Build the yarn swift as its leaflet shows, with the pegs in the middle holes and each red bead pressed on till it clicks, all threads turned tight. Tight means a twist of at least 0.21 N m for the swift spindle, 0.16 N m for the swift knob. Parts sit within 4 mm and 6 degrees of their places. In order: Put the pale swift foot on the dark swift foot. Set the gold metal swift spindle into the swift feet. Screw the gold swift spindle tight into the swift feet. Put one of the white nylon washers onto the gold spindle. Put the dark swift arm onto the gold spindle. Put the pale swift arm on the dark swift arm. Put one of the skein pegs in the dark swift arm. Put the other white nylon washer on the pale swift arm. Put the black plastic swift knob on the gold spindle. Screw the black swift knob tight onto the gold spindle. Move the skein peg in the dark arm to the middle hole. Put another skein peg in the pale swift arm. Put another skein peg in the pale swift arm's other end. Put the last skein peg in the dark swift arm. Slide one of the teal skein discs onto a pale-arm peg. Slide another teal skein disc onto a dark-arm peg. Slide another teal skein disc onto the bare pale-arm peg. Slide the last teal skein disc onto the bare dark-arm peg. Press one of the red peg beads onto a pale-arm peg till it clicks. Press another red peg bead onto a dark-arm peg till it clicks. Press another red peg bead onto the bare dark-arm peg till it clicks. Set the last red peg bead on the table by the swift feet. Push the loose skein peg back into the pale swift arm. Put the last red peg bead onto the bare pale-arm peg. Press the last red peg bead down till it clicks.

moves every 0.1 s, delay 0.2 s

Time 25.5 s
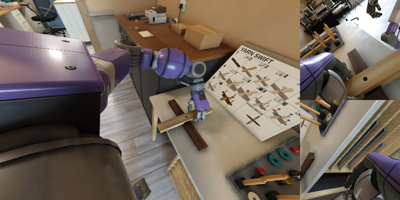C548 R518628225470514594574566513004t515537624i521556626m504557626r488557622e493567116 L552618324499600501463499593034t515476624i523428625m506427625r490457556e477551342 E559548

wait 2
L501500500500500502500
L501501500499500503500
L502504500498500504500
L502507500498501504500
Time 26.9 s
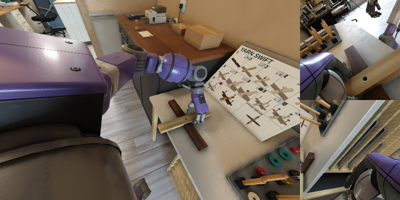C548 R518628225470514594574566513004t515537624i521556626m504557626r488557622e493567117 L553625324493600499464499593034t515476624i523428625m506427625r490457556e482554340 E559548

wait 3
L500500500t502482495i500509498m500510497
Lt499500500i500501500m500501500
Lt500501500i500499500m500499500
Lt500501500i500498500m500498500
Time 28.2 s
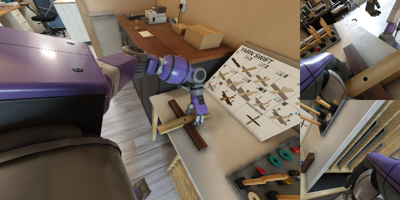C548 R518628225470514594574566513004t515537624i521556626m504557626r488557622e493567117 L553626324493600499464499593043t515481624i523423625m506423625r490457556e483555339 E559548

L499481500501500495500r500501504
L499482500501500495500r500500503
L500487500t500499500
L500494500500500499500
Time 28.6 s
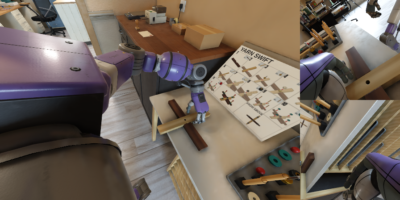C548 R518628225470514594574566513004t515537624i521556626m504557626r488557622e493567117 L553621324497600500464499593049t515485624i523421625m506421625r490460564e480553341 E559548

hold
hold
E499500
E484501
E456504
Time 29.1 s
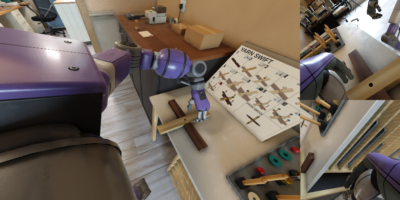C548 R518628225470514594574566513004t515537624i521556626m504557626r488557622e493567117 L553618324500600500464500593048t515485624i523421625m506421625r490459566e477551341 E559548

E421508
E389512
E367514
E357515
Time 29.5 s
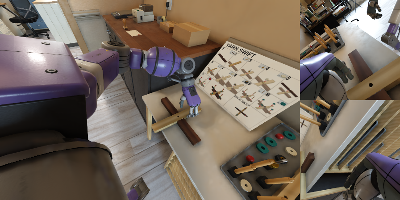C549 R518627228458514589571566523004t515537624i521556626m504557626r488557622e508566117 L539617331500600500451500587048t515485624i523421625m506421625r490459566e462551338 E551549

E363514
E384512
E416509
hold
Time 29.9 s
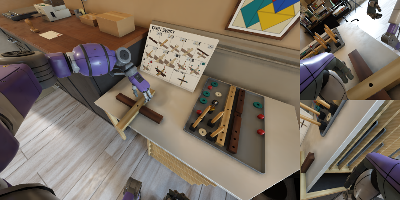C552 R515626239416514553548566558004t515537624i521556626m504557626r488557622e566565140 L478616338500600500412500548048t515485624i523421625m506421625r490459566e410550302 E519553

hold
hold
hold
hold
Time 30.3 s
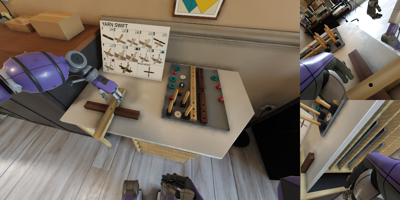C554 R512625244405514527530566569004t515537624i521556626m504557626r488557622e589564163 L448616328500600500402500521048t515485624i523421625m506421625r490459566e393549274 E502554

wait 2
L507497501500498500500t500497500i500503500m500503500e501496502
L515494503500496500500t500493499r500500499e503495505
L529489506501493500500t500498500i500502500m500502500r500501500e507495510
L539486508500491500500t500494500i500503500m500503500r500500499e510496512
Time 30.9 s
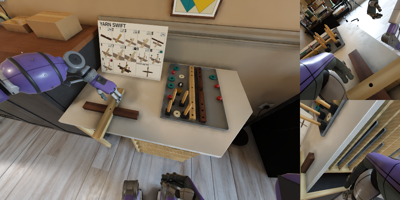C554 R512625244405514526529566569004t515537624i521556626m504557626r488557622e589564164 L448615328500600500402500520047t515484624i523422625m506422625r490459566e392549274 E502554

L549482511500488500500t500501500i500501500m500501500r500500501e515495516
L552482511500487500500t500501500e519495519
L553484511501487499500e521494520
L553485511501487499500e524493521
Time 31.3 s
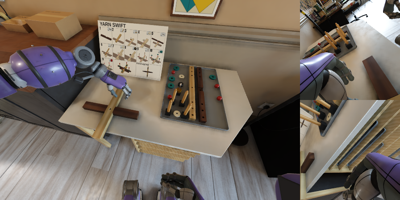C554 R512625244405514526529566569004t515537624i521556626m504557626r488557622e589564164 L466609332499600500400499505039t515479624i523425625m506425625r490460566e399546281 E502554

L554486511500487500500e528491522
L554487512500487500500
L556489512500486499500
L556490512501486499500
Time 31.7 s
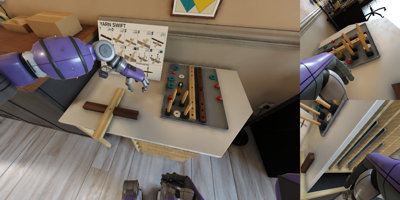C554 R512625244405514526529566569004t515537624i521556626m504557626r488557622e589564164 L485603336499600500401499489041t515481624i523425625m506425625r490460566e407544288 E502554

L556492512501486500500e542490519
L555493512501486500500e545489517
L556494512501486500500e549491514
L554496511500487500500e550495510
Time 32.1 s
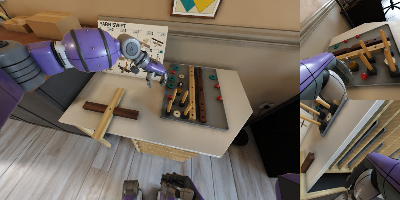C554 R512625244405514526529566569004t515537624i521556626m504557626r488557622e589564164 L508599341500600500405500470041t515481624i523425625m506425625r490460566e423541296 E502554

L551500511500488500500e549498506
L542504510501489500500e543501503
L529505507501492499500e531502501
L517506504501495499500
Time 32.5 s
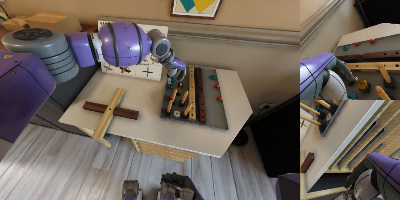C554 R511625244405514526529566569004t515537624i521556626m504557626r488557622e589564164 L533598346499600499413499451041t515481624i523425625m506425625r490460566e448538302 E502554

L506504502
L502503501
hold
hold
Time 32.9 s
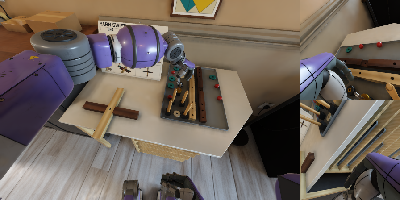C554 R512625244405514526529566569004t515537624i521556626m504557626r488557622e589564164 L540600347500600500416500446041t515481624i523425625m506425625r490460566e453539301 E502554

hold
L499502501
L499506501
L499514501
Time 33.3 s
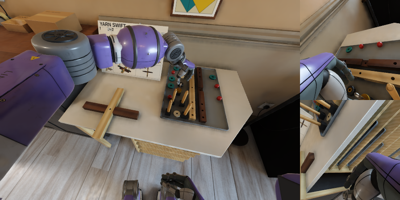C554 R512625244405514526529566569004t515537624i521556626m504557626r488557622e589564164 L540600347500600500416500446041t515481624i523425625m506425625r490460566e453539301 E502554

L499521501
L500525501
L500528500
L500527500
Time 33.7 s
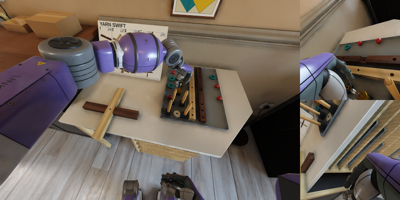C554 R512625244405514526529566569004t515537624i521556626m504557626r488557622e589564164 L539606348500600500416500446041t515481624i523425625m506425625r490460566e454542301 E502554

L500525500t500498500i500502500m500502500
L500518500t500495500r500500499
L500510500t500498500
Lt500495500i500502500m500502500
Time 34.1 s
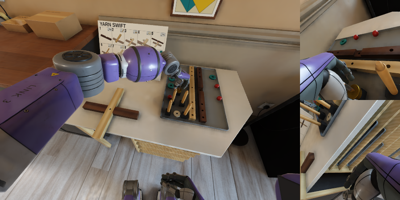C554 R512625244405514526529566569004t515537624i521556626m504557626r488557622e589564164 L539617348500600500416500446040t515480624i523426625m506426625r490460566e456549300 E502554

L500501500t500501500i501500500m500501500
Lt500499500i500502500m500502500r500500501
Lt500496500i500504500m500505500
Lt500496500
Lt500496500i500504500m500505500
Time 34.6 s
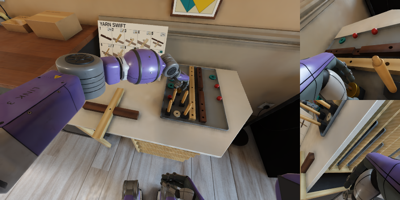C554 R512625244405514526529566569004t515537624i521556626m504557626r488557622e589564164 L539619348500600500416500446035t515478624i524428625m506428625r490460566e456551299 E502554

Lt500501500i500504500m500505500
Lt500501500i500504500m500505500
Li500504500m500499500
Li500505500m500498500
Lt500498500i500501500m500501500
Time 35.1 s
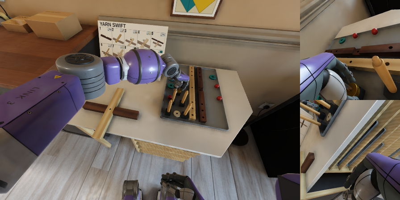C554 R512625244405514526529566569004t515537624i521556626m504557626r488557622e589564164 L539619348500600500416500446026t515476625i523434625m506435626r490460566e456551299 E502554

Lt501485496i499505498m500509497r500500498
Lt502475492i498510496m500513495r500500497
Lt503473491i498512496m500513495
Lr500500497
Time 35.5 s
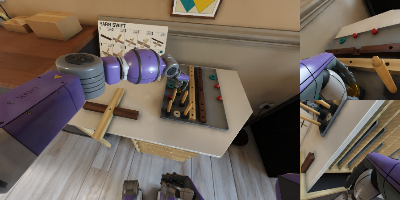C554 R512625244405514526529566569004t515537624i521556626m504557626r488557622e589564164 L539619348500600500416500446025t515475624i524436625m506436625r490460566e456551299 E502554

Lr500500497
Li499513496
Lm499513495r500500497
hold
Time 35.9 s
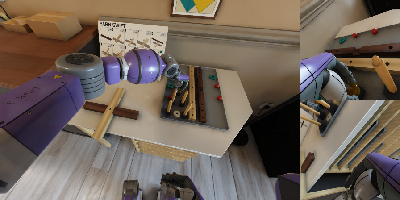C554 R512625244405514526529566569004t515537624i521556626m504557626r488557622e589564164 L539619348500600500416500446022t515473624i523436625m507436625r490460562e456551299 E502554

L500499500
L500493500i497512496r500499497e500492502
L499486500
L496475499500499500500t503474491i497513496m499513494
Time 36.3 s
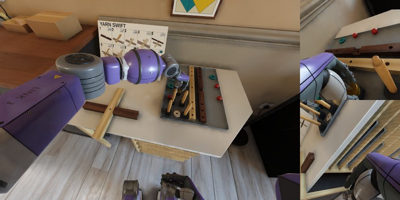C554 R512625244405514526529566569004t515537624i521556626m504557626r488557622e589564164 L539619348500600500416500446022t515473624i525436625m507436625r490460559e456551299 E502554

L490469497500497500500t502475492i498512496r500499499
L479470493500495501500t503472490i498515495m499514494
L468477490499493500500t503469488i498516494m499515493r500499499
L457485487499491500500t504466486i497518493m499516492e453484498
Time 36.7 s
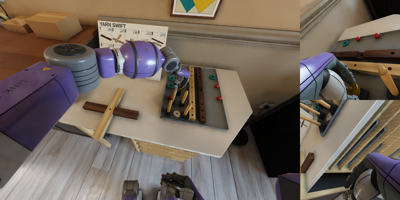C554 R512626244405514526529566569004t515537624i521556626m504557626r488557622e589564164 L537610347500600501417501444022t515473624i524436625m506437625r490458557e452545301 E502554

L451490485500490500500e449487494
L448494484500489500500e449491490
L448496484499489500500t503466486e450496486
L448497483499489500500e452496483
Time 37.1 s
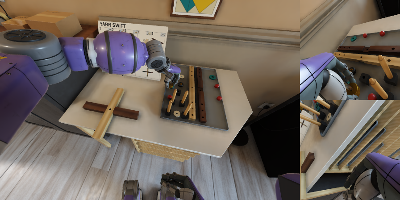C554 R512626244405514526529566569004t515537624i521556626m504557626r488557622e589564164 L521603342500600501424501435021t515473624i523436625m505437625r490457556e434538300 E502554

L448498483500489501500e454497480
L448499483500489501500e456498477
L448501484499489500500e458501474
L448503484499489500500e459501471
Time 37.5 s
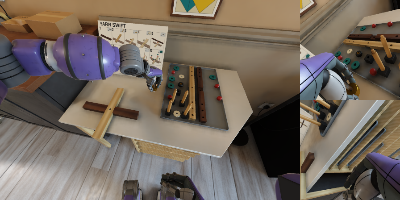C554 R512625244405514526529566569004t515537624i521556626m504557626r488557622e589564164 L500601336500600501435501424021t515473624i523436625m504437625r490457556e414536293 E502554

L448504484500489501500e460500468
L450504484500489501500e463500466
L450505484499489500500e467501464
L449507484499489500500e468500461
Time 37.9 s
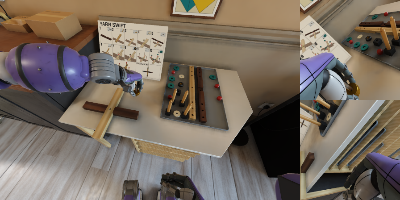C554 R512625244405514526529566569004t515537624i521556626m504557626r488557622e589564164 L479602329500600502449502414021t515473624i523436625m504437625r490457556e397537281 E502554

L450508484500490500500e471500459
L455510486500491501500e477501463
L463511488500492501500e483501469
L474511492500494500500
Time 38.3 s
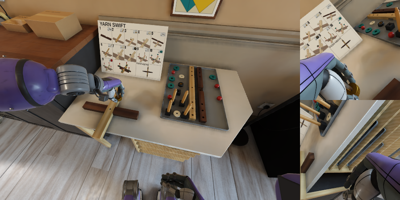C554 R512625244405514526529566569004t515537624i521556626m504557626r488557622e589564164 L458604322501600501463502407021t515473624i523436625m504437625r490457556e383537265 E502554

L486508496500497500500
L494505499
hold
hold
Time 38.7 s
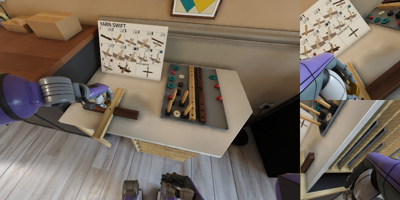C554 R512625244405514526529566569004t515537624i521556626m504557626r488557622e589564164 L447609319500600502470502404021t515473624i523436625m504437625r490457556e378538255 E502554

Lt502466486i498519493m501516493
hold
hold
L499502500499499499500
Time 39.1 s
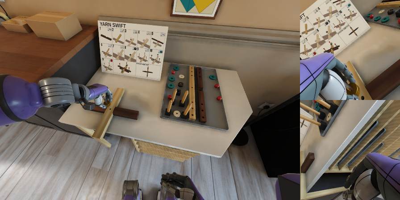C554 R512625244405514526529566569004t515537624i521556626m504557626r488557622e589564164 L446609318500600502470501404021t515473624i523436625m505437625r490457556e378538255 E502554

L499505500
L499509500499500498500
L500511500499500498500t506466486m499517492
L499510500499500499500
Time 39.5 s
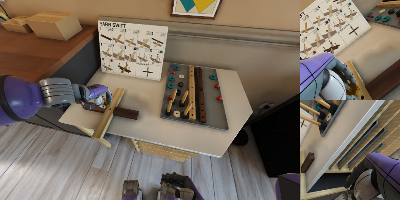C554 R512626244405514526529566569004t515537624i521556626m504557626r488557622e589564164 L446610318501600501471501404021t513472624i525437625m506436625r490457556e378538255 E502554

L500509500
L500507500
L501505500
L500504500
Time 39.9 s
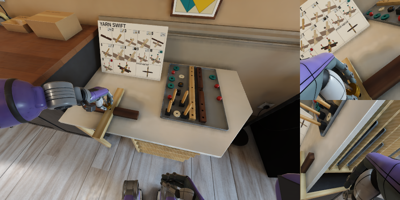C554 R512625244405514526529566569004t515537624i521556626m504557626r488557622e589564164 L446614318502600499471500404021t513473624i525437625m506437625r490457556e379540255 E502554

hold
Lt507466486
L500500500
hold
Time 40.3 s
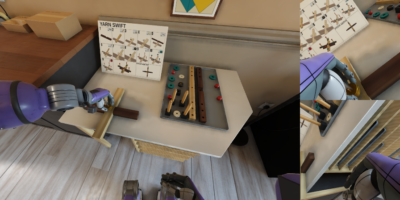C554 R512625244405514526529566569004t515537624i521556626m504557626r488557622e589564164 L446616318502600499471500404021t513473624i525437625m506437625r490457556e379540256 E502554

hold
L500501500
L500503500
L500506500
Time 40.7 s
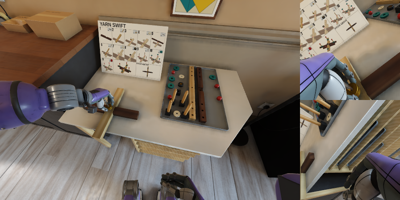C554 R512625244405514526529566569004t515537624i521556626m504557626r488557622e589564164 L446616318502600499471500404021t515473624i525437625m506437625r490457556e379540256 E502554

L500507500
L500505500
L500503500
hold
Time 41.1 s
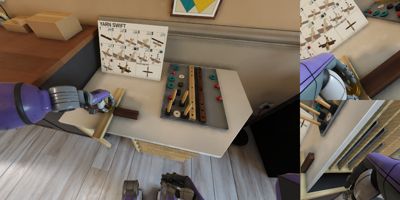C554 R512625244405514526529566569004t515537624i521556626m504557626r488557622e589564164 L446619318502600499471500404021t515473624i525437625m506437625r490457556e379541256 E502554

hold
R492497504499498502500 L500502500500506501500
R484494509499496504500 L500502499500514502500
R478491513498494505500e495520509 L501503499500522502500e500490502
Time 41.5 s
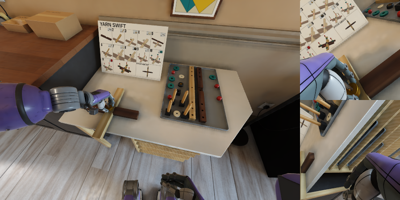C554 R511626244405514526529566569004t515537624i521556626m504557626r488557622e589564164 L446619319502600500470500404021t515473624i525437625m506437625r490457556e379541257 E502554

R475489514498492505500e493523511 L500503499500529501500
R473487514498491505500e493525514 L500503499500532500500
R474486514498490504500e492526516 L500503499500531500500
R475485515498489503500 L500503499499529500500
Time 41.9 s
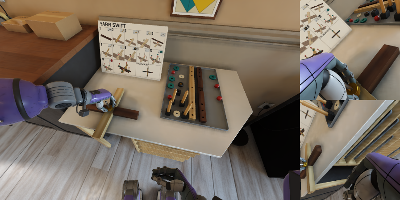C554 R502621249402508517518570570004t515537624i521556626m504557626r488557622e587572168 L446619319500600500441500419021t515473624i525436625m506437625r490457556e379538257 E502554

R475485515498489502500 L499503500499527501500
R476485517498489500500 L499503500500529501500e504511506
R478485519498489498500 L499503499500534500500i496519492
R481485520499488496500 L499502499499537499500
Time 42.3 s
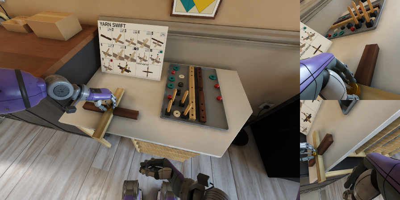C554 R491615254400504502504572569004t515537624i521556626m504557626r488557622e583583175 L446619319499600500414499449021t516473624i525436625m506438625r490457556e381533261 E502554

R484486525500489492500 L500502499499543500500
R487484533501490487500 L500502499500550500500
R491482541503493484500 L500502499500554500500
R495483545506495483500e482523574 L500502499499555500500
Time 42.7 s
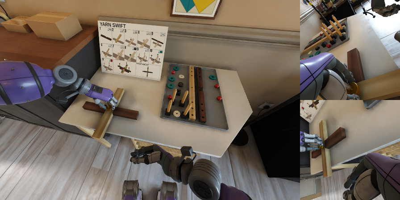C554 R483609263402513486500573569004t515537624i521556626m504557626r488557622e576596189 L446619319499600500400499503021t517473624i523436625m505438625r490457556e384539266 E502554

R496481549508498483500 L500502499499557500500
R495479548509501484500t500499500i500501500m500501500r500501500 L500502499500555500500t502466486m500515493e536502534
R489477546510501485500t500493500i500507500m500507500r500507500 L500502499500555501500
R483478542511500486500t500488500i500512500m500512500r500512500e479493570 L500502500500555501500
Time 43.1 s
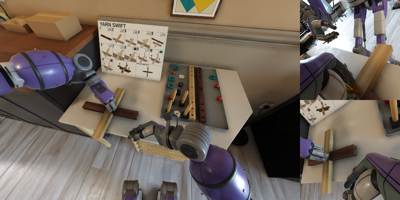C554 R481603281408536484512565575004t515537624i521556626m504557626r488557622e567606217 L446619318501600500430500572021t517473624i523436625m505438625r490457556e396543279 E502554

R479484535512498486500t500484500i500516500m500516500r500516500e491484568 L499502500500555501500
R477490527513497486500t500482500i500518500m500517500r500517500e496478562 L499502500500556501500t500470489i498518494m500514494
R479500518512496486500t500485500i500515500m500515500r500515500e498478549 L499502500500556501500t500486496i499508497m500506497
R483508512511495486500e499480538 L499502500500555501500t501500500i499500500m500501500
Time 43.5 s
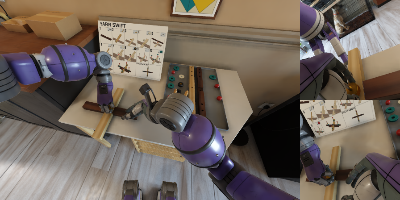C554 R475596298418557490523549584032t515524624i521570626m504571626r488571622e559604246 L446619318501600501500499600021t517473624i523436625m505438625r490457556e409543289 E502554

R488515509511495485500e505479533 L500502501500541501500t501501500i499499500m500499500
R494518508510495486500e512472535 L500502501t501502500i500498500m500498500
R500522509510495485500e518464539 L500502501500505500500t500502500i500498500m500498500
R507524510510495486500e518459539 Lt500504500i500497500m500496500
